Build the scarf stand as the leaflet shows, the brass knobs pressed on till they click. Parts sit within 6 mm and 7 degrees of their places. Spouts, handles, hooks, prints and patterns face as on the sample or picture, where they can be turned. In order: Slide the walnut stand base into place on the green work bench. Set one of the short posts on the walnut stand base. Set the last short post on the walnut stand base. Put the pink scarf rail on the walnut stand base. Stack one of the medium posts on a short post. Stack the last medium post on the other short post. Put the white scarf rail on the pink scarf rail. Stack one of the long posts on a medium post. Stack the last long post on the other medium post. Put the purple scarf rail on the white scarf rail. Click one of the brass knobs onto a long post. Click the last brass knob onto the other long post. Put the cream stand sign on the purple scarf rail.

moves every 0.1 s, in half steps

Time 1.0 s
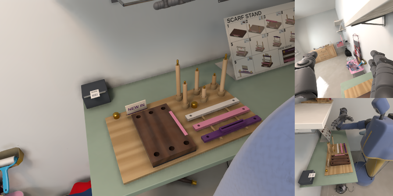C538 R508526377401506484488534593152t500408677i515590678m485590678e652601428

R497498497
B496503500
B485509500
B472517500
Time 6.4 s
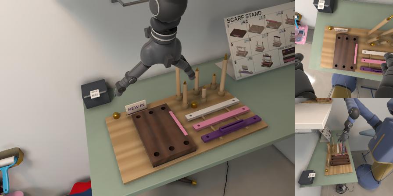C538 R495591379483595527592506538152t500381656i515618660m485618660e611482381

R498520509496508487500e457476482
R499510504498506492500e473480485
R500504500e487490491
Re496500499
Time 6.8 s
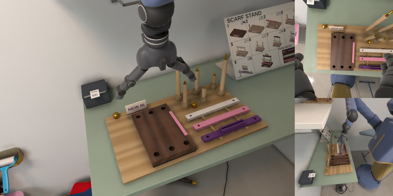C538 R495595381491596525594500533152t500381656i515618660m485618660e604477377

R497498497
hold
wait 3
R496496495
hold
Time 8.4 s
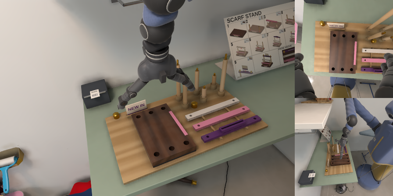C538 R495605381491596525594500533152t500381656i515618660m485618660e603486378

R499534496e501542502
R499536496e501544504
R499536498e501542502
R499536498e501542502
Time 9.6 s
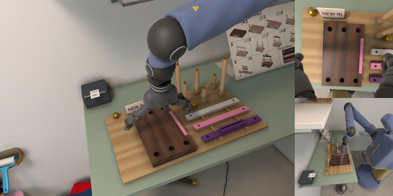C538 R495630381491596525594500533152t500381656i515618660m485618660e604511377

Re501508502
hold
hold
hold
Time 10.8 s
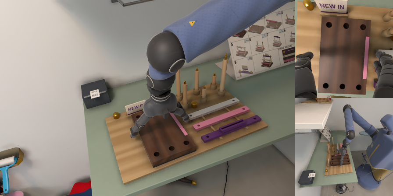C538 R494638380490596526594500535152t500399671i515602671m485602671e601516380

R498518499t500509505i500492504m500492504
R498518499t500499500i500499501m500499501
R499516498t500510504i500491504m500491504
R499512498t500497498i500501500m500501500
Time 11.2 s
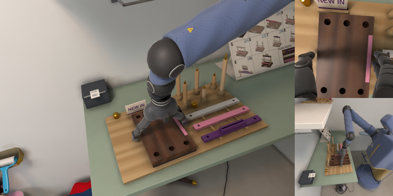C538 R494642380490596526594500535152t500403673i515597674m485597674e600518382

Rt500506503i500495502m500495502
Rt500513505i500490504m500490504
Rt500496498i500503499m500503499
hold
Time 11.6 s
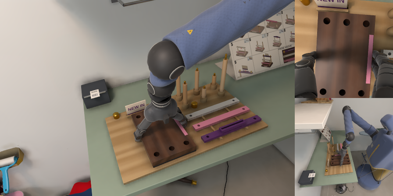C538 R494643380490596526594500535152t500410676i515592676m485593676e599519382

Rt500488495i500508497m500507497
Rt500504503i500497502m500497502
Rt500513504
Rt500510504i500493504m500495503
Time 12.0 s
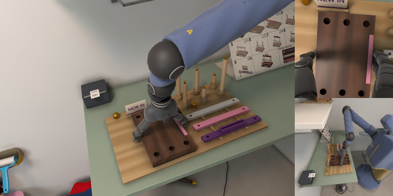C538 R494643380490596526594500535152t500407675i515595675m485596675e599519382

Rt500502502i500494503m500495503
Rt500490496i500495501m500499500
Rt500499500i500493502m500493502
R497500497t500516505i500483506m500482506
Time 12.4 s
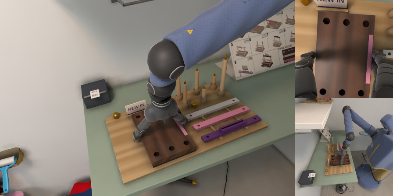C538 R494643380490596526594500535152t500405674i515591677m485593676e599519382

Rt500533509i500472508m500472508
Rt500532508i500470508m500471508
Rt500538509i500464506m500465507
R497498497
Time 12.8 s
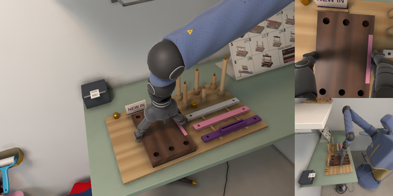C538 R494642380490596526594500535152t500410677i515588678m485589678e599519382

R497494497m500467507
R498490492i500467506
R501488483
R505488474
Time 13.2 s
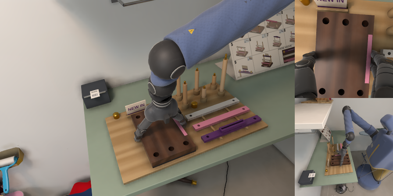C538 R494642380490596526594500535152t500408676i515587678m485587678e600519382

R509488462
R512488457e498486488
R511490459
R508492470
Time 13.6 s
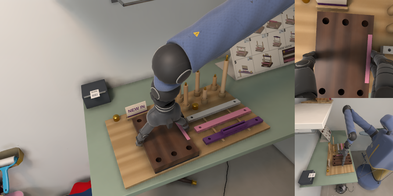C538 R496642374490596526593500536152t500408676i515586678m485587678e600517381

R503496482
R501500489
R500500492
hold
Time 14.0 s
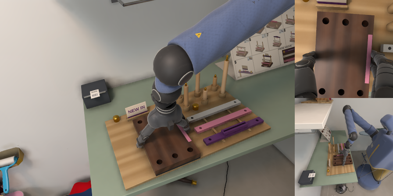C538 R497642373490596526594500535152t500408676i515586678m485587678e600517381

hold
hold
hold
hold
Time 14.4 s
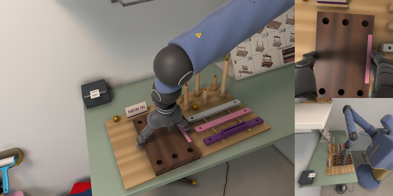C538 R497642373490596526594500535152t500408676i515586678m485587678e600517381

hold
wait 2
Rt500520506i500484504m500484504
R499498498t500501500i500500501m500500501
Rt500499499i500501500m500501500
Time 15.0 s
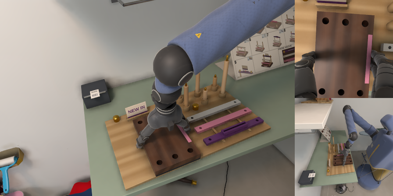C538 R497643372490596526594500535152t500406675i515588678m485589678e600517381

R499496498t500498499i500502500m500502500
R499492498t500497499i500503500m500502500
R499484498t500493496i500509496m500508496
R498472499t500485490i500516490m500516490
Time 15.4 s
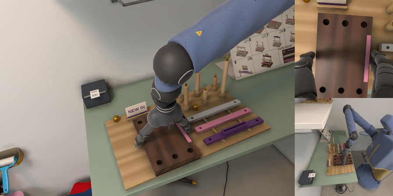C538 R497640372490596526594500535152t500401672i515594676m485594676e600516380

R498462499t500480484i500523485m500523485
R499456498t500483486i500522486m500522486
R498456499m500514491
R498468499i500506495
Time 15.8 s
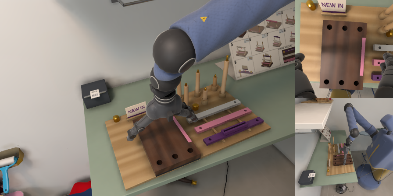C538 R497632372490596526594500535152t500382657i515618661m485618661e603512377

R498482499
R499490498
hold
R499498496
hold
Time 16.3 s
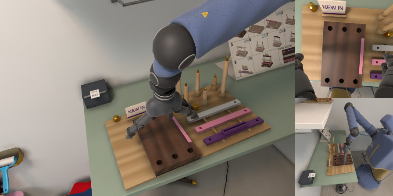C538 R497630372490596526594500535152t500381657i515617661m485618660e604511376

hold
Rt500504504i500497503m500496503
Rt500512511i500489509m500488509
Rt500521516i500479514m500478514
Rt500522515i500477514m500477514
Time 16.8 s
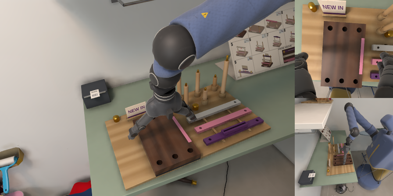C538 R497630372490596526594500535152t500392667i515608669m485608668e604511376

Rt500516510i500483510m500483510
Ri500491505m500491505
hold
hold
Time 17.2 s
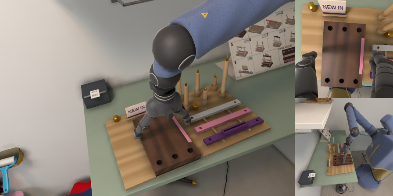C538 R497630372490596526594500535152t500408677i515591678m485591678e604511376

R505494503t500504500i500495500m500495500
R513492509498504499500t500512500i500487500m500488500
R526486517496506499500m500488500e535498500
R537482524496508501500t500510500i500489500m500489500
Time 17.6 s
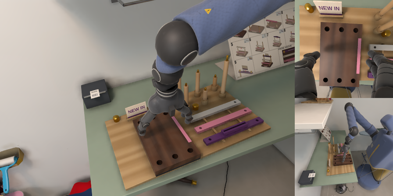C538 R500629375491597524594500533139t500418677i515579678m485580678e608510376

R544480526496510501500t500507500i500489500m500489500
R544480526496510499500t500506500i500489500m500489500
R542478529496510499500t500506500i500489500m500489500
R542478529494510500500t500507500i500489500m500489500
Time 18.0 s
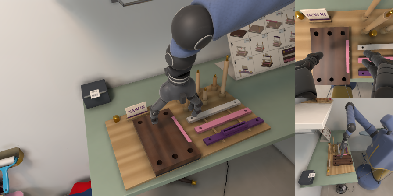C538 R510624381492597522597502526117t500427677i515567678m485567678e620511376

R542480529494510500500t500507500i500489500m500489500
R542480527496510499500t500508500i500489500m500489500
R542478527496510499500t500508500i500489500m500489500e548500492
R542478529496510499500t500509500i500488500m500488500e546482478
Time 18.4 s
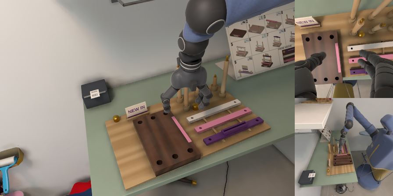C538 R520620388493598518598504518095t500436677i515553678m485553678e632512375

R542478529496510501500t500509500i500488500m500488500e543472468
R542478527496510501500t500509500i500488500m500488500e543484476
R540478530496510499500t500509500i500488500m500488500e542500487
R541480533494512500500t500509500i500488500m500488500e538508495
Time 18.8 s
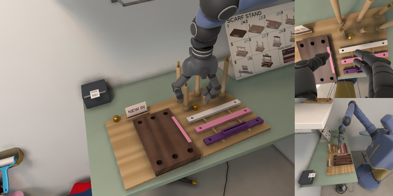C538 R530616394494599515599505511069t500447677i515539678m485539678e641508370

R540480536496512499500t500511500i500487500m500487500e536508495
R538482535496512499500t500512500i500489500m500489500e530506495
R532484538496512499500t500512500i500494500m500494500
R527486542496512499500t500513499i500496499m500496499e509490489
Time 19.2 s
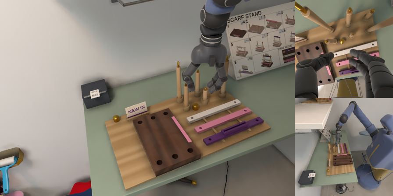C538 R538613403494599511600505501042t500461677i515526678m485526678e648509368

R521492550495514497500t500514499e491478484
R514494552496514495500t500503499i500496499m500496499e480486496
R507500552496514495500t500503500i500499500m500499500e472502511
R504508547496512495500t500503499i500499500m500499500
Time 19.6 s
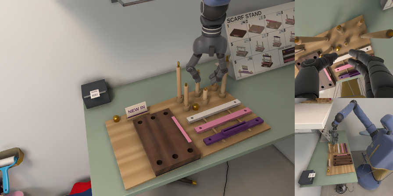C538 R542612414498600507600503491030t500470676i515523678m485523678e644506367

R502514535498508494500t500509498i500496499m500496499
R499516519499506496500t500501500i500500501m500500501
R497526505t500504499i500497499m500497499
R499534498t500499502i500503501m500503501
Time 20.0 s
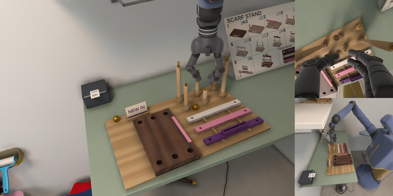C538 R543617420501600505599500486024t500475676i515522678m485522678e641508370

R499532498t500499501
R498522499
R497510497
hold
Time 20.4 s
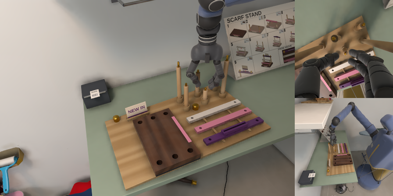C538 R543622420501600505599500486027t500474677i515524678m485524678e641511373

hold
hold
R499502498
R499510498
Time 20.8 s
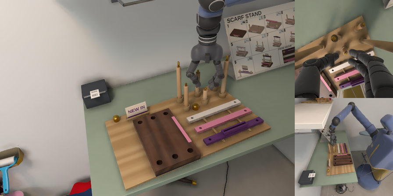C538 R543623420500600505599500486027t500474677i515524678m485524678e641511373

R500520500502500499500
R500528500
R501532498e495514512
R499530498
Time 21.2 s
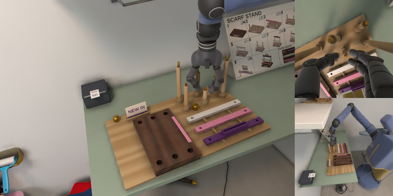C538 R543629420501600506599500486027t500474677i515524678m485524678e641514375

R499522496
R499514496
R499504498
hold
